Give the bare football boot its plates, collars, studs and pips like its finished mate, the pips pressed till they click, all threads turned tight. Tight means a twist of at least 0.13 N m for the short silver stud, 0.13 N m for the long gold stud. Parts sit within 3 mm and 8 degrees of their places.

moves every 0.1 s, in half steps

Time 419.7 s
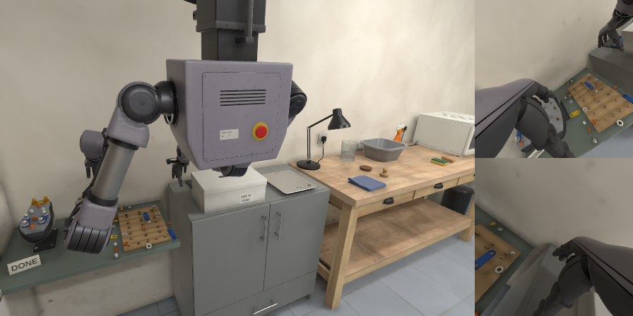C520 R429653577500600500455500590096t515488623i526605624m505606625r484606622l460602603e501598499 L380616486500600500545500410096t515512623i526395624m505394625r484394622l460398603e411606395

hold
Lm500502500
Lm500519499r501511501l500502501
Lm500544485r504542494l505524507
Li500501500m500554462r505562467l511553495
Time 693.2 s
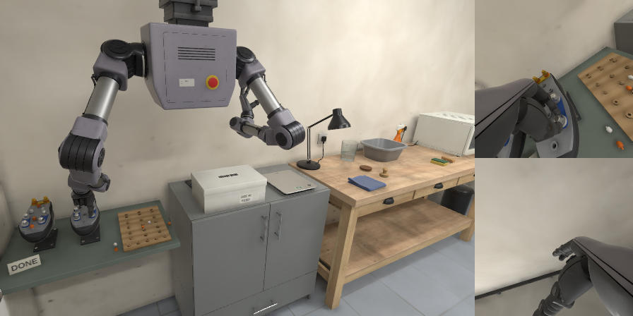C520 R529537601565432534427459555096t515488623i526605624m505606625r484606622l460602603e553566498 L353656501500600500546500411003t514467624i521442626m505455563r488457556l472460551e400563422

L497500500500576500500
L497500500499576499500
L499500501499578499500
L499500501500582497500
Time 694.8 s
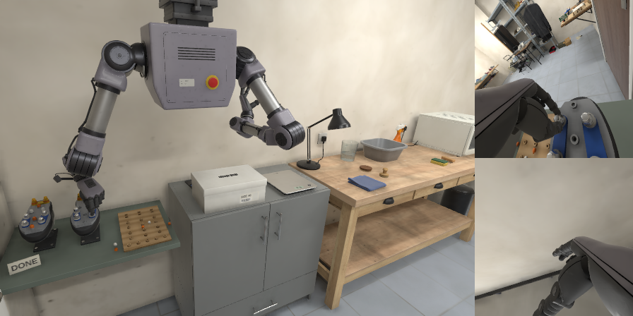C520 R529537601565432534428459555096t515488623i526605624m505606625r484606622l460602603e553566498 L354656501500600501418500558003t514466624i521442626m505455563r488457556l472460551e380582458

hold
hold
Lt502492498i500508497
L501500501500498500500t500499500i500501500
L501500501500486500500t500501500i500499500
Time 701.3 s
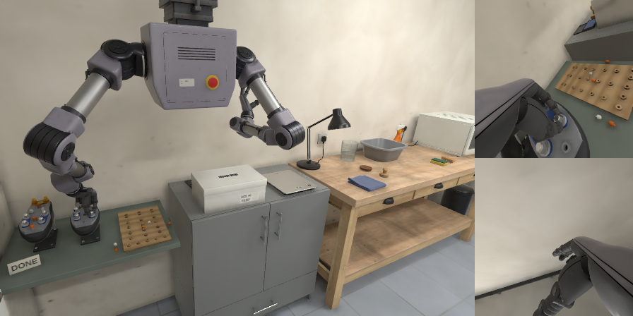C520 R529537601565432534427459555096t515488623i526605624m505606625r484606622l460602603e553566498 L353656501499600499491499400004t515467624i521442625m505455563r488457555l472460551e381557421

L499500501500592497500
L500500503500600497500
L500500503500604497500
L500500503499608499500
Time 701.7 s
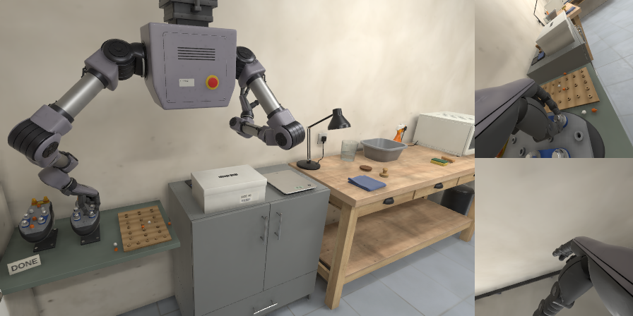C520 R529537601565432534428459555096t515488623i526605624m505606625r484606622l460602603e553566498 L353656501499600500428500431003t515466624i521441625m505455563r488457555l472460551e365557430

L503500503499608499500
L503500503499608499500
L501500501499608499500
L501500501497606500500
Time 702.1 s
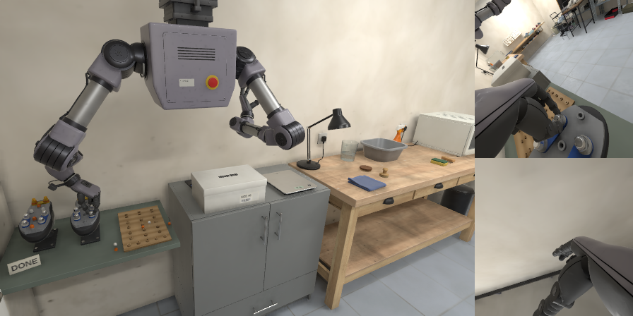C520 R529537601565432534428459555096t515488623i526605624m505606625r484606622l460602603e553566498 L353656501499600501400499493003t515466624i521442625m505455563r488457555l472460551e368570444

L503500500497606500500
L503500500497602500500
L501500501497568500500
L501500501497528500500
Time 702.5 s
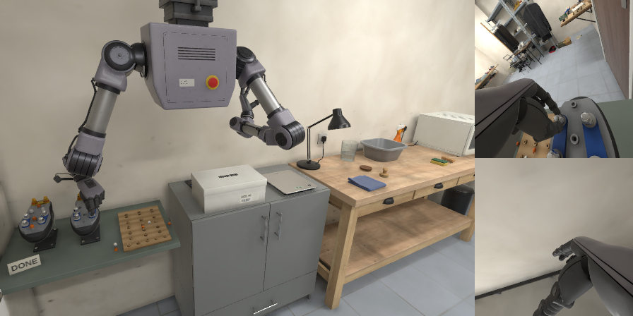C520 R529537601565432534428459555096t515488623i526605624m505606625r484606622l460602603e553566498 L354656501500600501418500557003t515466624i521442625m505455563r488457555l472460551e380582458

hold
L501500501
Lt502489496i499511496
Lt501496499i500504499
L501500501500498500500t500501500i500499500
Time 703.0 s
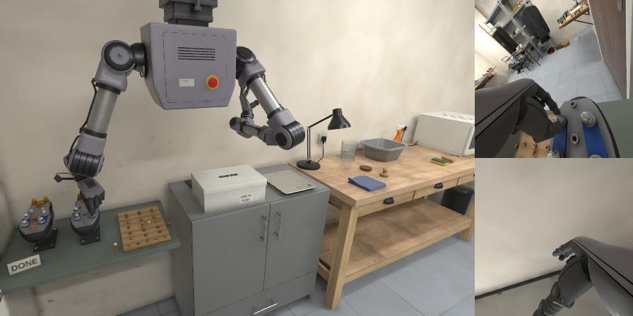C520 R529537601565432534428459555096t515488623i526605624m505606625r484606622l460602603e553566498 L354656501500600500419500558004t515467624i521441625m505455563r488457555l472460551e381583459

L500500503500488500500
L499500501500472500500i500499500
L497500500500440500500t500501500
L497500500500410500500t500503500i500498500
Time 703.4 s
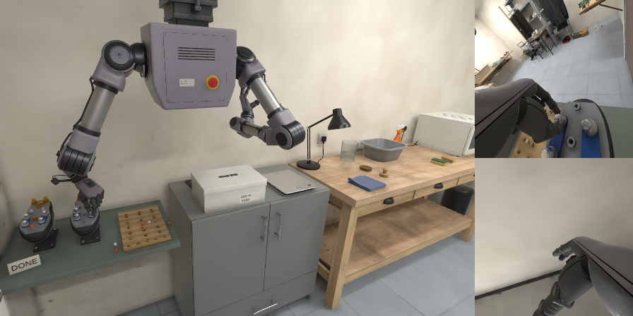C520 R529537601565432534427459555096t515488623i526605624m505606625r484606622l460602603e553566498 L354656501499600500405500530007t514469624i522439626m505455563r488457555l472460551e376579455

L497500500500396500500t500505500i500496500
L497500500501390499500i500497499
L497498500503390500500t500502500m500501502r500501502l500501501
L496498499503388500500i500499500m500501505r500501505l500501504
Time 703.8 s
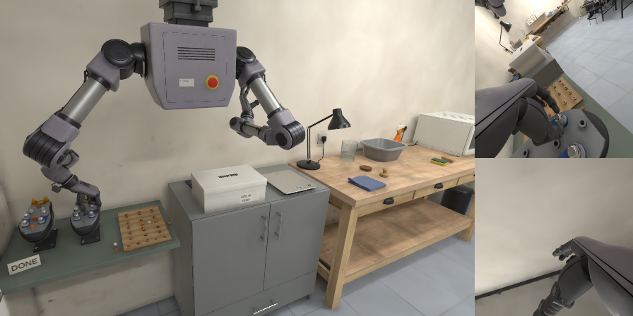C520 R529537601565432534427459555096t515488623i526605624m505606625r484606622l460602603e553566498 L353656502499600499412499453012t514473624i522435625m505455564r488457557l472460551e366565439

L497500497503388500500m500500506r500501505l500501504
L497500497503392500500m500500506r500501505l500501505
L499500496503398500500m500500505r500501505l500501504
L500500497501406501500t501499500m500501505r500501504l500501504
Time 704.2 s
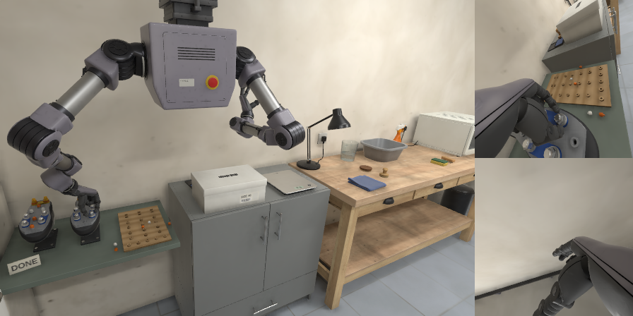C520 R529537601565432534427459555096t515488623i526605624m505606625r484606622l460602603e553566498 L352656501500600499469499405013t514473624i522435625m505456571r489459564l473462557e368555426

L500500497501410501500r500501503
L500500497501416501500
L500500497501420501500
L501500499503424503500
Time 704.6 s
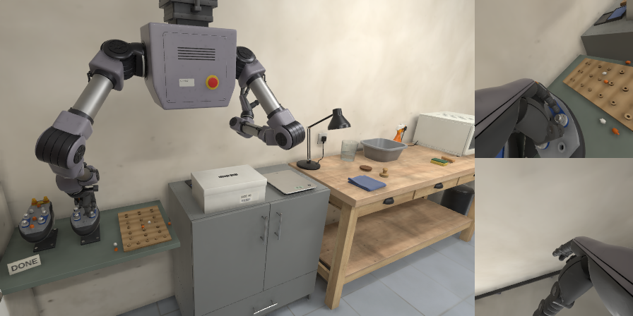C520 R529537601565432534428459555096t515488623i526605624m505606625r484606622l460602603e553566498 L352656501501600499529499404011t515472624i522435625m505456574r489460566l473462559e388559421

L504500499500422503500
L504502499500422503500
L501502499500412503500
L503502497500400503500
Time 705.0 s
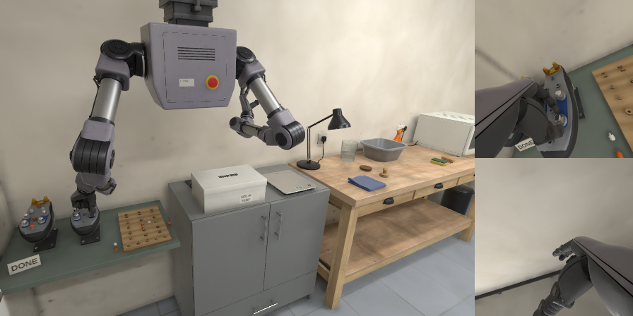C520 R529537601565432534428459555096t515488623i526605624m505606625r484606622l460602603e553566498 L353656500501600500580499439011t515472624i522435625m505456574r489460566l473462559e406566425

L501500499500396503500
L501500499499394501500
L503500500499390501500
L503500500499392501500
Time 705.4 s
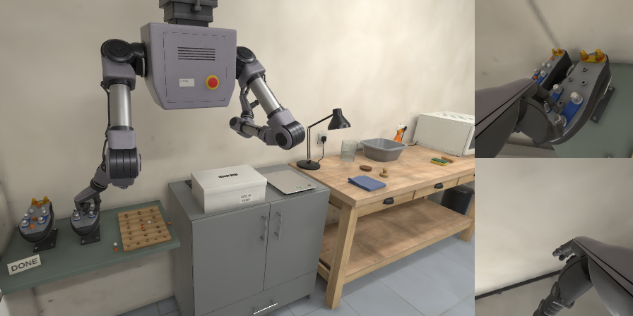C520 R529537601565432534428459555096t515488623i526605624m505606625r484606622l460602603e553566498 L353656500500600501599500513011t515472624i522435625m505456574r489460566l473462559e419575438

L503500500499390501500
L503500500497390500500
L504500501499392499500
L503498503499392499500
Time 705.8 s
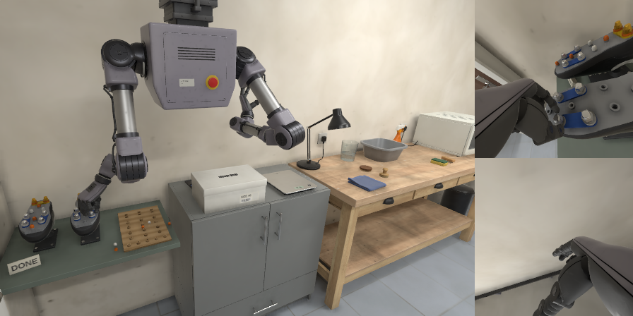C520 R529537601565432534427459555096t515488623i526605624m505606625r484606622l460602603e553566498 L354656500499600502560499580011t515472624i522435625m505456574r489460566l473462559e418584456

L501498501497390497500
L503498503497394497500
L501498501497426497500
L500500500497470497500
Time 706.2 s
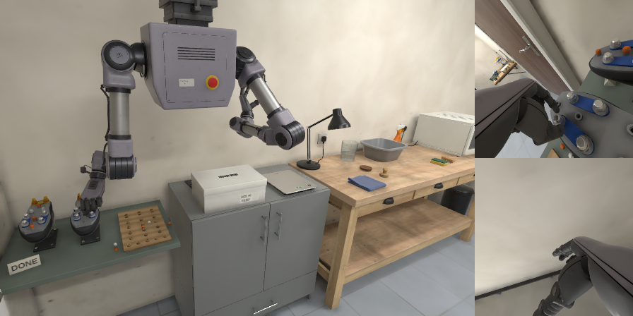C520 R528537601565432534427459555096t515488623i526605624m505606625r484606622l460602603e553566498 L354656500499600501501499600011t515472624i522435625m505456574r489460566l473462559e406588465

hold
hold
L500498500
hold
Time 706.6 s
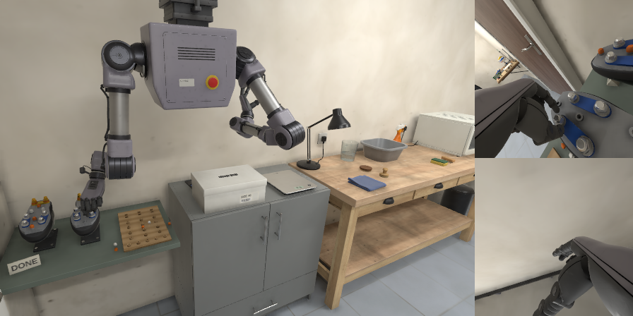C520 R529537601565432534427459555096t515488623i526605624m505606625r484606622l460602603e553566498 L354656500500600500501500600011t515472624i522435625m505456574r489460566l473462559e405588466

hold
Lt500499500
Lt500496500i500504500
L501502499500502500500t500495500
Li500504500
Lt500501500i500504500
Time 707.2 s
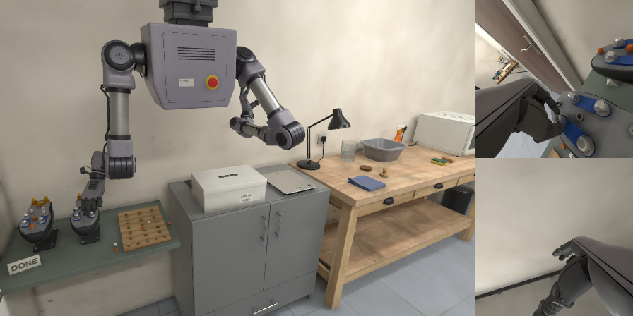C520 R529537601565432534428459555096t515488623i526605624m505606625r484606622l460602603e553566498 L354656500500600500502500600006t515469625i522439625m505456574r489460566l473462559e405588466

L500500500500506500500t500501500i500504500
L500500500500530500500i500505500
L500500500500556500500t501494499i500504499
L501500499500580500500t501488497i499509496m500500497r500500498l500500498
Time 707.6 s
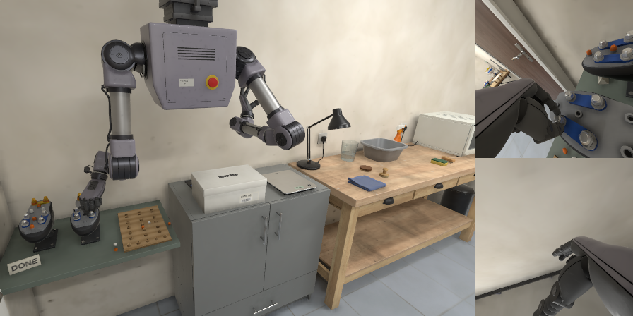C520 R529537601565432534428459555096t515488623i526605624m505606625r484606622l460602603e553566498 L354656500501600500523500597005t515469625i521441626m505456574r489460566l473462559e409588464

L499500499501596501500t501485495i499513494r500500497
L497500497501604501500m500500497r500500497l500500498
L497500497501608501500t502486496i499514495m500500497r500500497l500500498
L497500500501606501500m500500497r500500497l500500498
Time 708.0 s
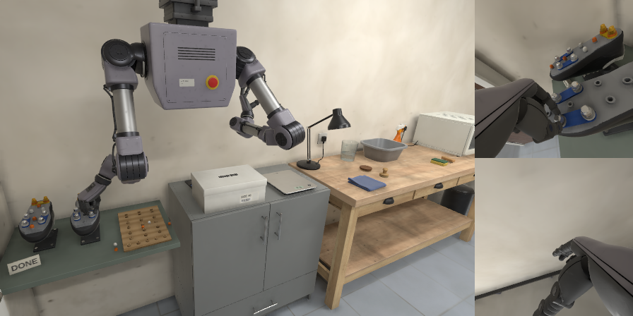C520 R529537601565432534428459555096t515488623i526605624m505606625r484606622l460602603e553566498 L354656500501600500576499565003t514467624i521442625m505456570r489460563l473462557e420582452

L497500500501606501500m500500497l500500498
L497500500501608501500m500500497r500499497l500500498
L497500500501608501500
L497500500501606499500m500500497r500499497l500499498
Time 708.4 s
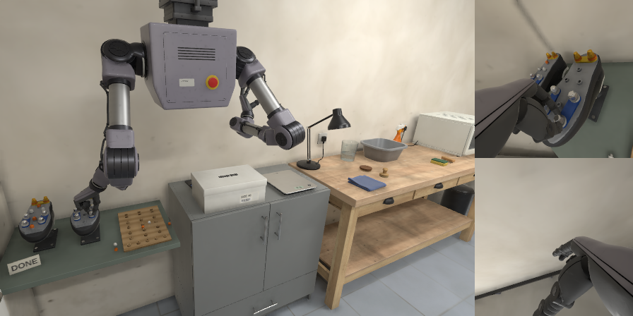C520 R529537601565432534428459555096t515488623i526605624m505606625r484606622l460602603e553566498 L353656500500600499598500483003t514467624i521442625m505456566r488459558l473462554e417573434

L499500501501604499500
L499500501501594499500
L499500501501584499500m500499498r500499499l500499498
L499500501503578500500
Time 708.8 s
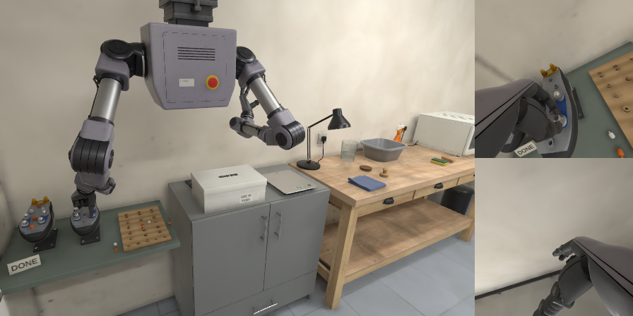C520 R529537601565432534428459555096t515488623i526605624m505606625r484606622l460602603e553566498 L353656500500600499569499428003t514467624i521442625m505456564r488458557l473461553e404565424

L499500501500576500500
L499500501500576500500
L499500501499578499500
L499500501499580499500
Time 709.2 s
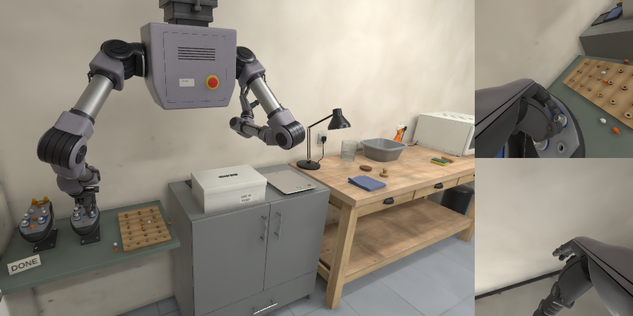C520 R529537601565432534427459555096t515488623i526605624m505606625r484606622l460602603e553566498 L352656501499600499513500401003t514467624i521442625m505455563r488457556l472460551e386558421

L500502503500582497500
L501500501500590497500
L501500501499600499500
L501500501499604499500
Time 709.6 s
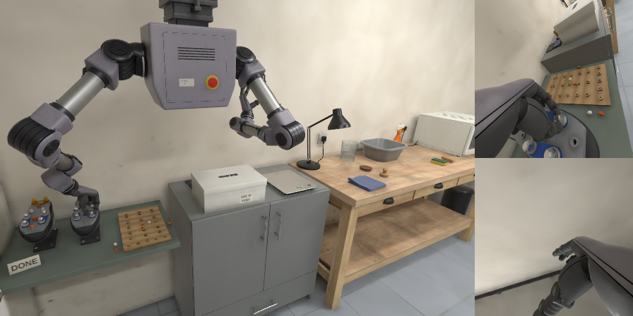C520 R528537601565432534428459555096t515488623i526605624m505606625r484606622l460602603e553566498 L353656501498600500450499413003t514467624i521442625m505455563r488457556l472460551e367555427

L501500501500608497500
L501500501497606497500
L501500501499606499500t504486496i499513495l500499500
L501500501497606500500
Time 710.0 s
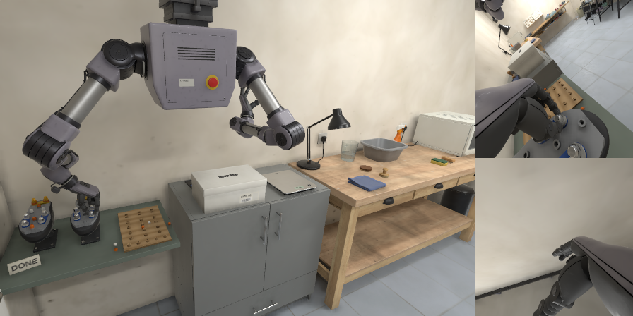C520 R529537601565432534428459555096t515488623i526605624m505606625r484606622l460602603e553566498 L353656501499600501406500465003t514466624i521442625m505455563r488457556l472460551e367567440

L503500500497606500500
L501502499497604500500
L501500499496602501500
L501500499496566501500
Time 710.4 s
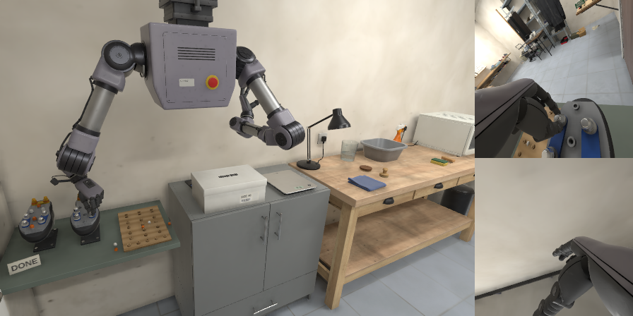C520 R529537601565432534428459555096t515488623i526605624m505606625r484606622l460602603e553566497 L354656501500600502413499549003t515466624i521441626m505455563r488457556l472459551e378581456

L500500500496526501500
hold
Lt502491497i499510496
L500500500t502494498i499506498
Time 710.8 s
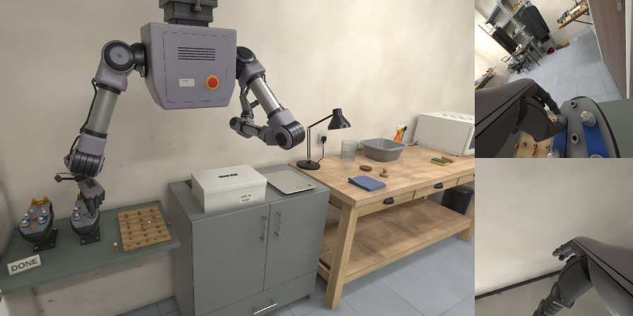C520 R529537601565432534428459555096t515488623i526605624m505606625r484606622l460602603e553566498 L354656501500600500419500558003t515467624i521441626m505455563r488457556l472459551e381583459

Lm500500501r500500501l500501501
Lm500500502
hold
Lt501496499i500503499
Lt500499500i500501500m500500499
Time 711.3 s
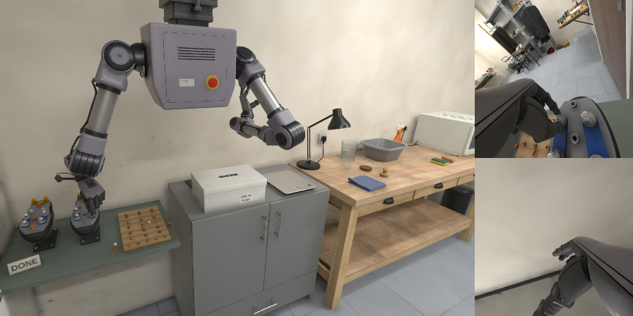C520 R529537601565432534428459555096t515488623i526605624m505606625r484606622l460602603e553566498 L354656501500600500419500558005t515467624i522441626m505455564r488457557l472460552e381583459

L500500500500492500500t500501500i500499500r500500499l500499499
L500500500500480500500
L497500500500458500500t500501500i500499500
L497500500501426499500t500501500i500499500
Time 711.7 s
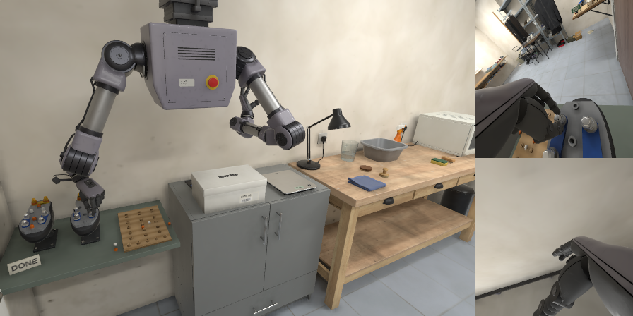C520 R529537601565432534427459555096t515488623i526605624m505606625r484606622l460602603e553566498 L354656501500600500407500538007t515469624i522439626m505455563r488457556l472459551e378581456

L497500500501402499500t500504500i500496500
L497500500501394499500i500496500
L499500501501388499500
L497498500503388500500m500501505r500502504l500502504
